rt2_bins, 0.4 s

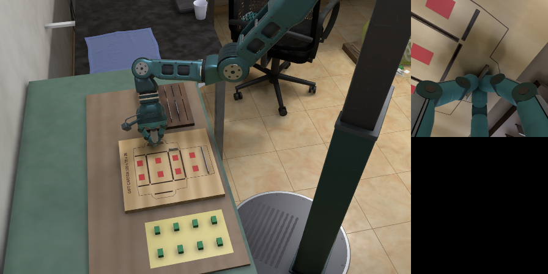R 450 218 40, 0 0 -100, 64 -77 0, 0, tips 0 -10 152, 6 4 152, -6 4 152. Base. Camera -134 980 1016, 33 -62 -71, -89 -46 0

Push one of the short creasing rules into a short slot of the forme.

0 128 128 128 128 128 128 242 128 122 129 135 132 130 121 132 130 128 128 128
